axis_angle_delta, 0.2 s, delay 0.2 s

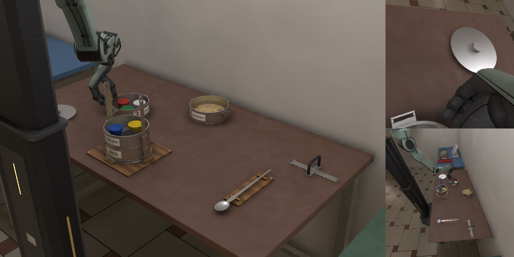R 474 350 63, 25 -32 -91, -56 72 -41, 25, tips 20 34 148, 27 78 150, 5 79 150, -16 79 146. Base. Camera -752 -1170 999, 66 57 -49, 64 -76 -2

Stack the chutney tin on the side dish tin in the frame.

position: 0.0 0.0 -1.5; rotation: 0.85 -0.45 0.27 0.2; gripper: 2.6; thumb: 0.0 -0.1 0.0; index: 0.0 0.1 0.0; middle: 0.0 0.0 0.0; ring: 0.0 0.1 0.0
base: 0.0 0.0 0.0
